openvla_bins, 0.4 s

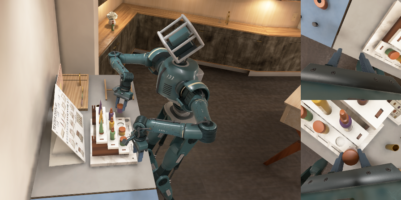R -191 49 1745, -25 90 35, -87 -37 33, 41. L -65 279 1398, -10 81 57, -41 -56 72, 54. Base. Camera 1188, 10 -81 -58

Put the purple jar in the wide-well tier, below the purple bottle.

133 136 104 122 172 162 72 128 128 128 128 128 128 125 128 128 128
